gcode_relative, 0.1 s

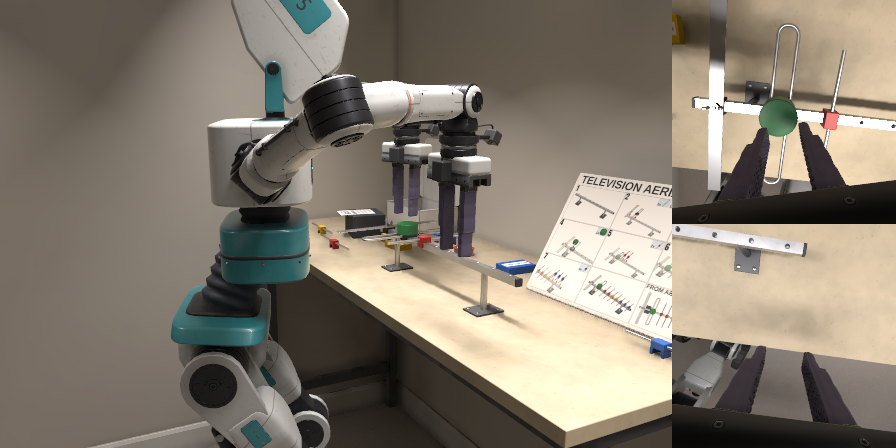R 400 -299 180, 0 0 -100, 35 -94 0, 46. L 382 120 169, 0 0 -100, 59 -81 0, 38. Base. Camera 122 -1351 452, 6 98 -21, 100 -6 -1

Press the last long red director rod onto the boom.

T2 G91 G1 X-12.9 Y22.4 Z0.6 A0.2 B0.4 C5.6 S37.8
